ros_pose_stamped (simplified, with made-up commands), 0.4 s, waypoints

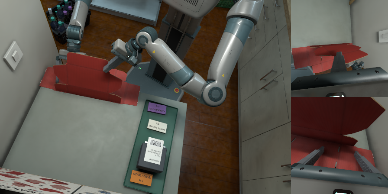R 602 -315 869, 69 33 -64, 43 -90 0, 128. L 531 -128 1083, 39 -46 -80, 35 -73 59, 0. Base. Camera 960 189 1909, -44 -10 -89, -51 85 15
right_pose: {position: {x: 0.6024, y: -0.3146, z: 0.8694}, orientation: {x: -0.883, y: -0.201, z: -0.413, w: 0.095}}
right_gripper: {position: 0.1278}
left_pose: {position: {x: 0.5305, y: -0.1283, z: 1.0829}, orientation: {x: 0.919, y: 0.234, z: 0.137, w: 0.286}}
left_gripper: {position: 0.0000}
base: {forward: 0.0000, left: 0.0000, turn_left: 0.000}

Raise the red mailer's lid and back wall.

right_pose: {position: {x: 0.5993, y: -0.3159, z: 0.8546}, orientation: {x: -0.890, y: -0.203, z: -0.398, w: 0.090}}
left_pose: {position: {x: 0.4515, y: -0.1697, z: 1.0458}, orientation: {x: 0.920, y: 0.234, z: 0.135, w: 0.285}}
base: {forward: -0.0001, left: 0.0001, turn_left: 0.000}
